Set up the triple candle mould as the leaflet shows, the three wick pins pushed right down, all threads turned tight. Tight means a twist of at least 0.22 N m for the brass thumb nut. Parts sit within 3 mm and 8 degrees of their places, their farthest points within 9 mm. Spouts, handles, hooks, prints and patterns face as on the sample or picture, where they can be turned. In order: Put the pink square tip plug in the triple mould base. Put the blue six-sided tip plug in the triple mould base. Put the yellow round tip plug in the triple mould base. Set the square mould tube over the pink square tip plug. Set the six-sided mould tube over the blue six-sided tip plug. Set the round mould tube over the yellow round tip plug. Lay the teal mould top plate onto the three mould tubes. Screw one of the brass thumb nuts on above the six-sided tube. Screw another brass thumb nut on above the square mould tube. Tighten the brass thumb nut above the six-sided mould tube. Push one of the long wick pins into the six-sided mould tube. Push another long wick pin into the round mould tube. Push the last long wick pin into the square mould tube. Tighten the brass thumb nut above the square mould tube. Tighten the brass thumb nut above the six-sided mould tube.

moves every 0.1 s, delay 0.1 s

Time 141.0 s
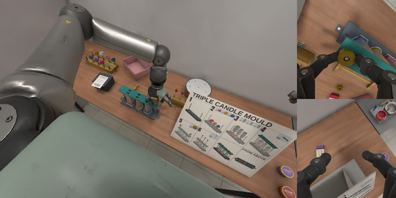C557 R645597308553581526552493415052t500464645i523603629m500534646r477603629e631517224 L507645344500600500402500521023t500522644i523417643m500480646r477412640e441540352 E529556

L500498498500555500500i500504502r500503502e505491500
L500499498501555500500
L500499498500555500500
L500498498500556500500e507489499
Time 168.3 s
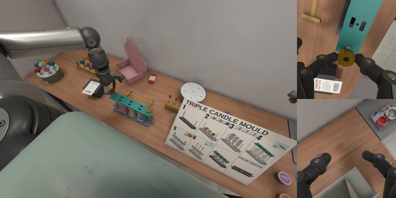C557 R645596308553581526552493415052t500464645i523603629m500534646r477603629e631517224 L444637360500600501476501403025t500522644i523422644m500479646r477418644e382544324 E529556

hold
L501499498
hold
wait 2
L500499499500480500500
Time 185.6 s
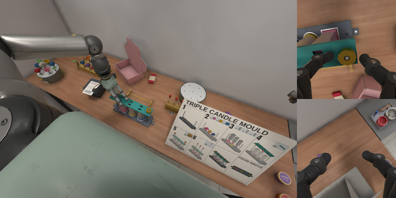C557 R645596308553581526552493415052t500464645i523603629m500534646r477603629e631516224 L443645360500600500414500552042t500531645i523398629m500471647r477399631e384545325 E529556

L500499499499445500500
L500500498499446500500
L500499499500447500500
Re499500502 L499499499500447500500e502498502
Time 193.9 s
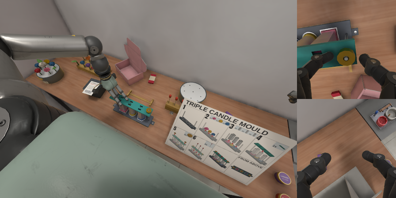C557 R645596308552581526552493415052t500464645i523603629m500534646r477603629e631516224 L443645360500600501414500551042t500531645i523402633m500470647r477397629e383545325 E529556

L500499499499475500500
L500499499500492500500
hold
hold
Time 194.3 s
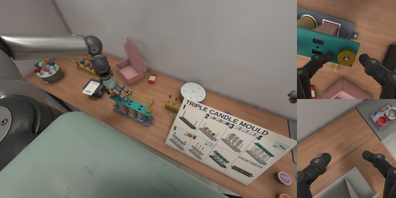C557 R645596308553581526552493415052t500464645i523603629m500534646r477603629e631516224 L443645359500600500405500530042t500531645i523402633m500470647r477397629e383545325 E529556

L500499499500498500500t500498500m500503500
L500500499500495500500t500496500m500505500
L500500499500494500500m500505500
L500499499500495500500t500496500m500505500
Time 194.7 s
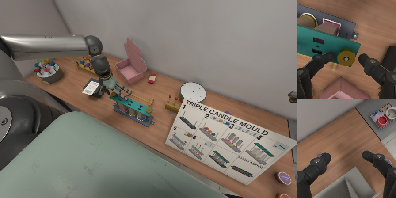C557 R645596308553581526552493415052t500464645i523603629m500534646r477603629e631516224 L443645360500600500403500524036t500528645i523402633m500474647r477397629e384546325 E529556

L500499498500497500500t500496500m500505500
Lt500496500m500505500
Lt500496500m500505500
L500499499t500496501m500500499
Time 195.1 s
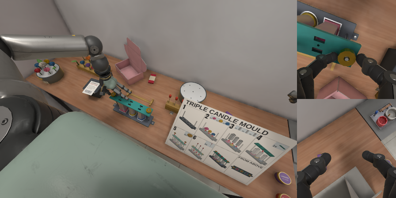C557 R645596308553581526552493415052t500464645i523603629m500534646r477603629e631516224 L443645359500600500402500522028t500524645i523402633m500478647r477398629e383546325 E529556

Lt500494498i500496496m500511496
Lt500482493i500499499m500529487r500503503
L500499499500503500500t500472486i500502501m500543475r500506505
L500499499500521500500t500471485i500504503m500544473r500508506
L500499499501540500500t500470485i500504503m500544473r500506505e502497501
L500499499501550500500i500503502r500506505
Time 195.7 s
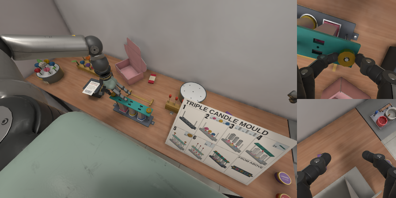C557 R645596308553581526552493415052t500464645i523603629m500534646r477603629e631516224 L443645359500600500409500542023t500522644i523408638m500481646r477404635e384545325 E529556

L500498499501551500500r500507505
L500499499500547500500r500506504
L501499499500542500500i500499499
L501498499501535500500r500504502
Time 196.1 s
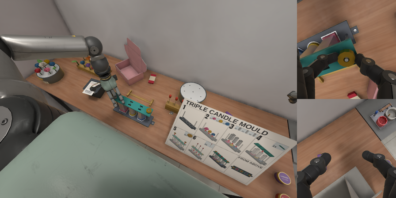C557 R645597308553581526552493415052t500464645i523603629m500534646r477603629e631517224 L443645359500600500459500591023t500522644i523413641m500481646r477411640e384546325 E529556

Re499500502 L500499498501528500500r500504502e502496502
L500499498500516500500r500505503
Lt500473487m500541476r500505503
Lt500478491i500496498m500535483r500505503
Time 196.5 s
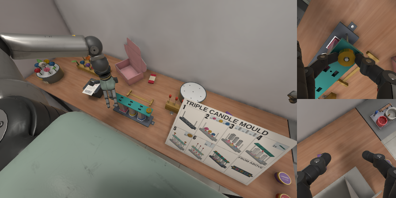C557 R645596308553581526552493415052t500464645i523603629m500534646r477603629e631516224 L443645359500600500491500600023t500522644i523416643m500481646r477416642e384544325 E529556

Lt500475489m500538479r500502501
L500499498501503500500t500471485m500544473
L500499498501518500500
L500499498500533500500r500501500
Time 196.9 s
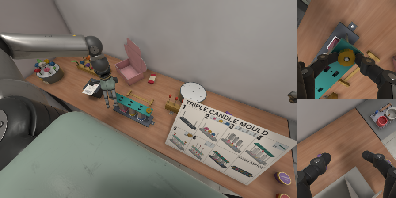C557 R645596308553581526552493415052t500464645i523603629m500534646r477603629e631516224 L443645359500600500496500600023t500522644i523413641m500481646r477419644e384544325 E529556

L500499498500540500500
L500499498501540500500
L500498498501525500500m500543474r500502501
L500498498500510500500
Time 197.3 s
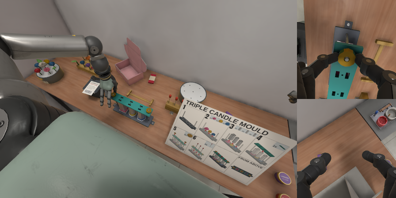C557 R645596308553581526552493415052t500464645i523603629m500534646r477603629e631516224 L443645359500600500548500588023t500522644i523412641m500481646r477420644e384545325 E529556

hold
hold
L500499498501518500500
L500499498501535500500
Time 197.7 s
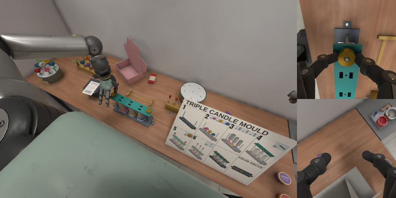C557 R645596308553581526552493415052t500464645i523603629m500534646r477603629e631516224 L443645359500600500554500584023t500522644i523412641m500481646r477422645e384545325 E529556

L500499498501542500500
L500499498500540500500e502496502
L500498498500526500500
hold
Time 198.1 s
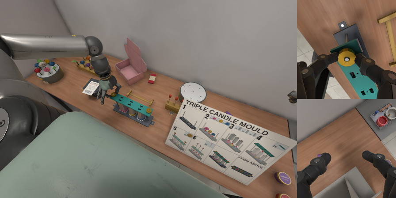C557 R645597308553581526552493415052t500464645i523603629m500534646r477603629e631516224 L443645359500600500590500543023t500522644i523412641m500481646r477422645e384544326 E529556

hold
hold
L499499499500524499500
L499499499501543499500
